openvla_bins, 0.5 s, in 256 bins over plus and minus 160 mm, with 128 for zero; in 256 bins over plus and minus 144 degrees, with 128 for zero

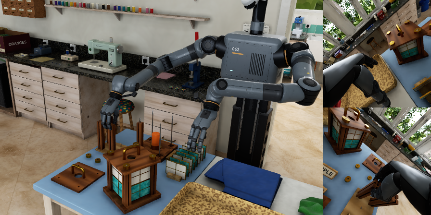R -250 91 1540, -3 93 38, -50 31 -81, 20, tips 17 28 123, 25 65 124, 6 65 124, -13 41 64. L 148 138 1251, -3 93 37, 53 -30 79, 96, tips 17 13 122, 29 -106 123, 6 -107 125, -18 -107 121. Base. Camera 824, 3 -93 -37

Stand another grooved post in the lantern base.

130 112 122 128 128 128 15 128 128 128 128 127 128 128 127 128 128 128 126 128 128 128 128 128 128 255 128 128 128 128 128 128 128 128 128 128 128 128 128 128 128
